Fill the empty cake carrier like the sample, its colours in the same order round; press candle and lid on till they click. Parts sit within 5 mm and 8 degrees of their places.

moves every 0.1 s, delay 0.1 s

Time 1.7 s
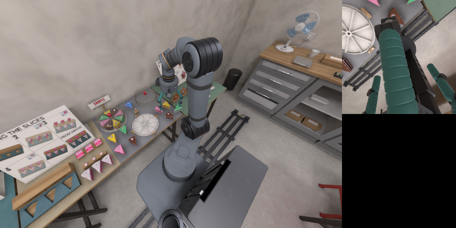C553 R498641378501600500571500571128e524540331

hold
B500496500
B500485500
B500471500
B499457500
B499448500
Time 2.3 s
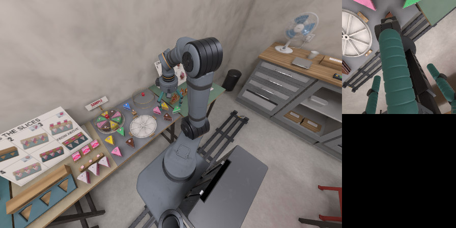C553 R498640378501600500571499570128e524540331

B500441500
B499440500
B499442500
B500448500
B499457500
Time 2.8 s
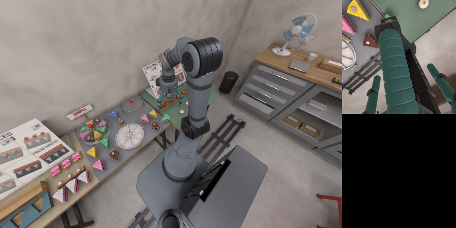C553 R498641378501600500571500570128e522540329

B499469500
B500483500
hold
hold
hold
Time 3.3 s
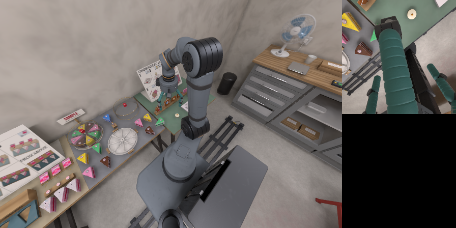C553 R498641378501600500571500570128e524540331

hold
hold
hold
hold
R491514501500491500460
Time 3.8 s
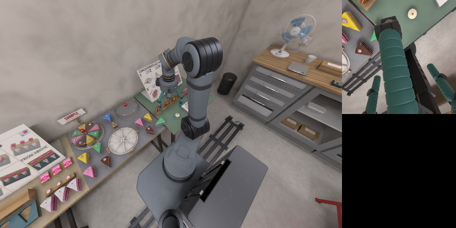C553 R498641378501600500571500571128e524540331

R482529502500479501460
R475541503500464501460
R472548503501453500460
R473552503501448500460
R476553502501449501460
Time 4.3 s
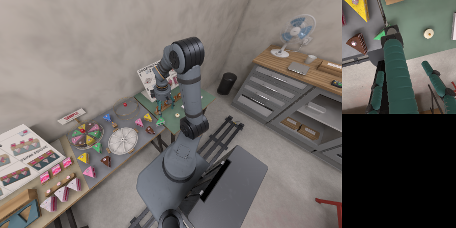C553 R486663379501600499510501599097e510546346

R484545502501461501465
R492535501501476501500
R497519500501488501500
R500506500
hold
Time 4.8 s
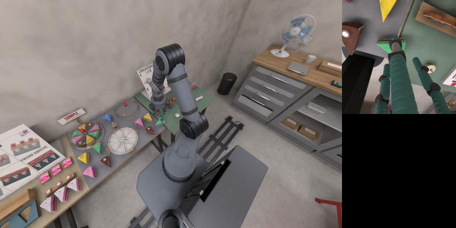C553 R481678379500600500469500595062e502554355

hold
R499513499500503500489
R498526497500504500500
R498531497500503500500
R499527499
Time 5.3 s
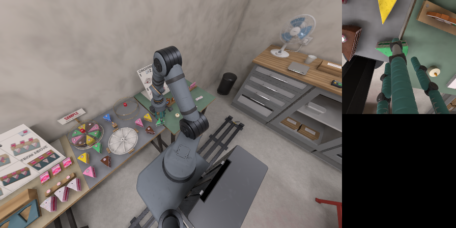C553 R481689378500600500473500596051e498559359

R500517500
R500507500500500500480
R500502500
hold
hold
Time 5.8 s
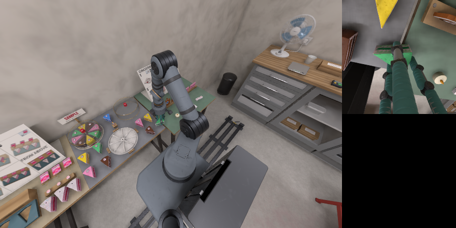C553 R481692378500600500473500596040e496563362

hold
hold
R500498500
R500486500
R498472498500502500500
R488462490500508500500
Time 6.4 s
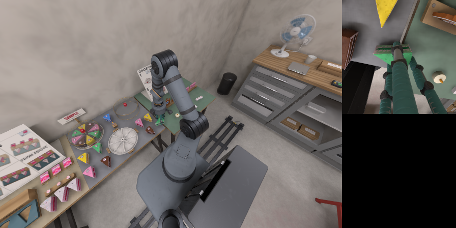C553 R480686378500600500474500597040e498558358

R476462481500514500500e501477469
R462477472499520500500e488487473
R453492465499523500500
R450500462499524500500
R448501461499525500500
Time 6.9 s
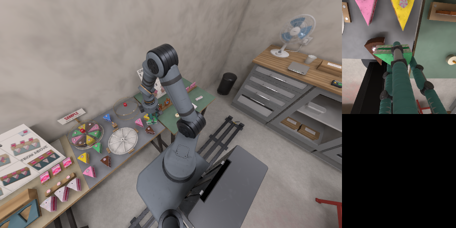C553 R461675363500600501511499599040e489552344

R450500462499525501500
R450500462499524501500
R451502463499520501500
R454506465499516501500
R468514476500509501500
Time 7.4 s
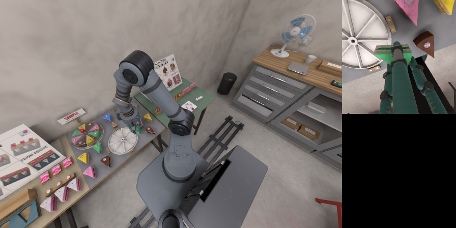C553 R435677342501600500549500587040e469554335

R483520488500503501500
R494515496
hold
hold
hold
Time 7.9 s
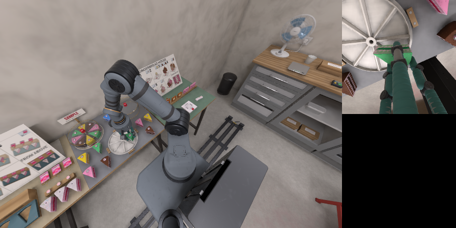C553 R431682339500600500551500586040e463558333

R502504499500498500500
R502509498500497500500
R502514498
R501516500500499500500
R500516501
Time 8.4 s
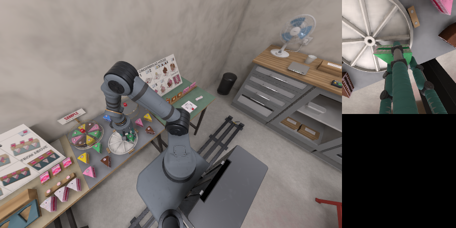C553 R431687338500600500548500588040e460561334

R500512500
R500507500
hold
R500501500
hold
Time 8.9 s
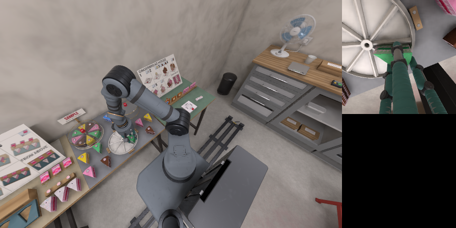C553 R431691338500600500548500588040e458563334

R500501500500500500510
R500501500500500500505
hold
hold
R500497500
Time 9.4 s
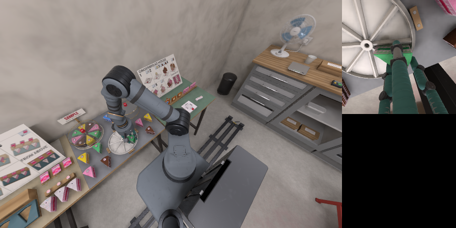C553 R431691338500600500548500588045e458564334

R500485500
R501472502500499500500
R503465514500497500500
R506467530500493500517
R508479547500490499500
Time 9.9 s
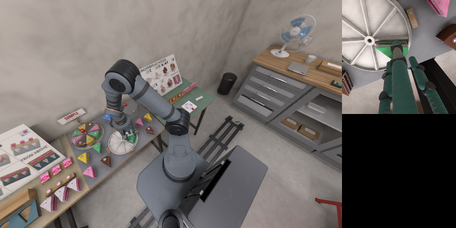C553 R432679342499600500545500589045e467555336

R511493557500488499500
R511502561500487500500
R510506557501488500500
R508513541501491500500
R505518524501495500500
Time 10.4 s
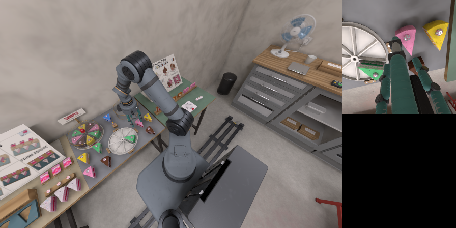C553 R437677371500600499525501597062e471560352

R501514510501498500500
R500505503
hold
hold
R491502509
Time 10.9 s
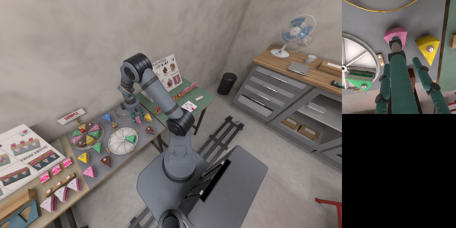C553 R437682375500600500522500598062e470562354

R484505516500501500489
R488511512e492514508
R496516504e496514505
R500517500
R500516500
